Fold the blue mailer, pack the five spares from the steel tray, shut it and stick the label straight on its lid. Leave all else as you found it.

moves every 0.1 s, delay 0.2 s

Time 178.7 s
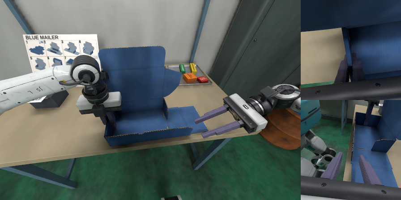C544 R545591302414550489487500599050e636539244 L459602313500600500599500514009e392544280 E493544

R473506505
R477504516
R480502523
R480500526
R475500521e491511529
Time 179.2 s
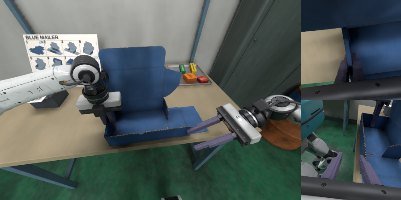C544 R534595298414550488486500599050e635542250 L459602313500600500599500514009e392544280 E493544

R469500513e490506528
R467500503e490507523
R468500495500500500475e492507517
R476500490
R485500487
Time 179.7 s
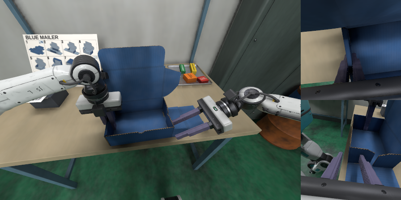C544 R519595305415550487486500599050e629547263 L459602313500600500599500514009e392544280 E493544

R494500491
hold
hold
R500500500500500500483
hold
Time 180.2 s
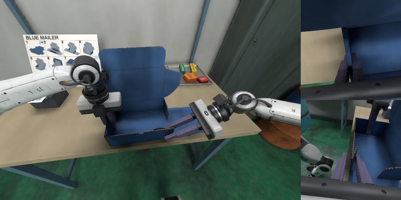C544 R513595301414550488486500599025e629548264 L459602313500600500599500513009e392544280 E493544

hold
hold
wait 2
R500500499500499500521
hold
hold
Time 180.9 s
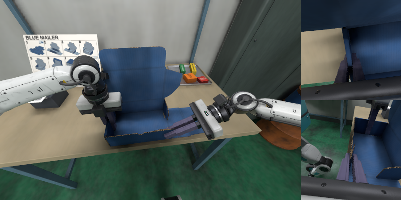C544 R513595301414550489487500599009e629547264 L459602313500600500599500513009e392544280 E493544

hold
R500500500
hold
R511496503
R529489509
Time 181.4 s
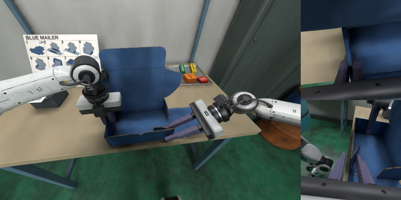C544 R513595301414550488486500599030e629548264 L459602313500600500599500513009e392544280 E493544

R542484513500500500470
R545482515
R545484518500500498500
R545488522500500495500
R544489524501499493500
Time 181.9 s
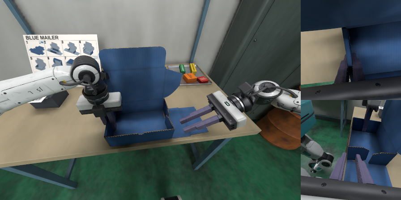C544 R534587308415551489487500599006e633543254 L459602313500600500599500513009e392544280 E493544

R544490525501499492500
R543492525501500492500 L500502500500499499500
R541496525501500493500 L499502500500499497500
R535508524501500495500 L499502500501500495500
R526524523500500497500 L499502500501500495500
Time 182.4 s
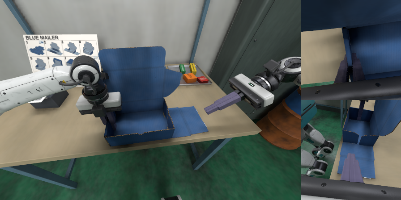C544 R558582321422562489486500599000e633542256 L459602313502600500599498514009e391545279 E493544

R513538517e494506516 L499502500501500495500
R499545509 L499502500501500495500
R489536503 L499502500501500496500
R485518499
R484504498
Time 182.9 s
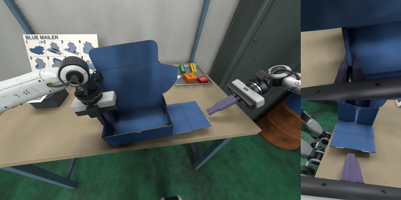C544 R564598328424564489486501599000e630544262 L459602313511599501599489513009e387546275 E493544

R483500498
R483494498 L500502500500500501500
R483484497 L500502500499500503500
R482478497 L500502500499500504500
R480478497 L501502500499500504500
